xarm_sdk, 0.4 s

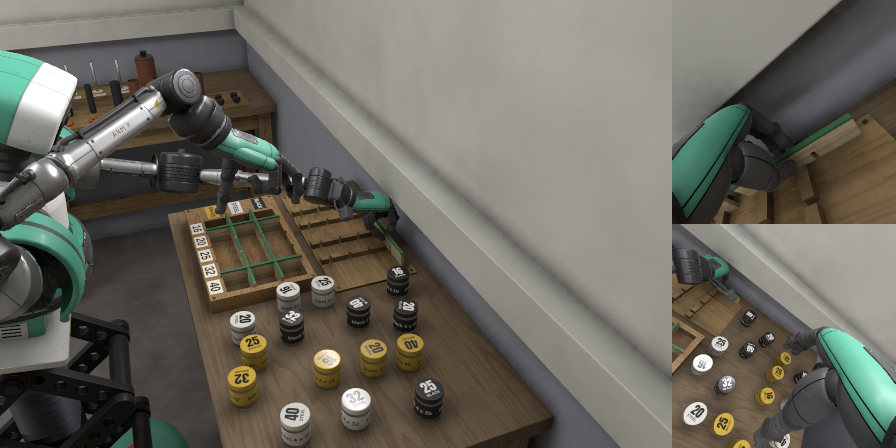R 429 -222 1189, 0 0 -100, 100 0 0, 96, tips 15 -12 123, 24 105 124, 6 106 125, -10 40 67, -22 39 60. L 766 8 905, 31 1 -95, -95 -1 -31, 1, tips 15 -38 124, 23 -54 126, 6 -54 125, -10 -40 62, -21 -40 56. Base. Camera 280 -1004 1642, 29 80 -54, 94 -34 -1
right.set_servo_cartesian([429.2, -222.0, 1189.1, 179.9, 0.0, 90.1])
right.set_gripper_position(850)
right.move_thumb(15.1, -12.3, 123.0)
right.move_index(23.9, 105.4, 124.4)
right.move_middle(6.1, 106.3, 125.3)
right.move_ring(-10.2, 39.7, 66.5)
right.move_little(-21.6, 38.9, 60.3)
left.set_servo_cartesian([766.5, 7.9, 904.7, -162.0, 0.2, -89.3])
left.set_gripper_position(13)
left.move_thumb(14.8, -37.7, 124.2)
left.move_index(23.4, -53.8, 125.7)
left.move_middle(6.2, -54.5, 124.8)
left.move_ring(-9.7, -39.8, 61.8)
left.move_little(-21.0, -39.9, 56.1)
base.move(0.0, 0.0, 0.0)

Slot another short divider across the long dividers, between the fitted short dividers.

right.set_servo_cartesian([429.1, -221.8, 1189.2, 179.9, 0.0, 90.0])
right.move_thumb(14.9, -12.0, 123.1)
right.move_index(23.5, 105.5, 124.3)
right.move_middle(5.5, 106.3, 125.3)
right.move_ring(-10.4, 39.9, 67.0)
right.move_little(-21.4, 38.8, 60.5)
left.set_servo_cartesian([752.7, 8.5, 919.4, -154.2, 0.1, -89.3])
left.set_gripper_position(0)
left.move_thumb(16.0, -51.0, 119.5)
left.move_index(21.7, -46.1, 122.6)
left.move_middle(5.6, -48.7, 122.0)
left.move_ring(-9.6, -40.3, 57.6)
left.move_little(-20.9, -40.3, 53.1)
base.move(0.1, -0.1, 0.0)
